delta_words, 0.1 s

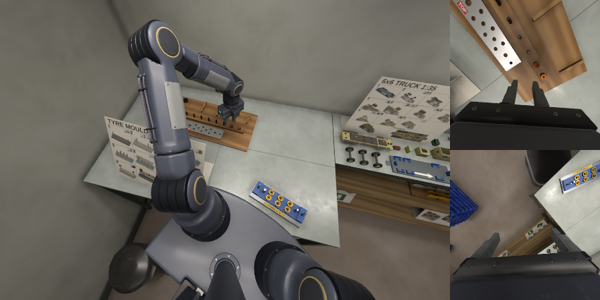R 558 419 -13, 0 100 0, -62 0 78, 110. L 25 678 524, 0 100 -1, 83 1 55, 30. Base. Head 35 61. Camera 1577, 0 88 48, 100 0 0

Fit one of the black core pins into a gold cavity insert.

R right 0 L left 24 down 15 away 40 ccw 6 B500500500 E499499
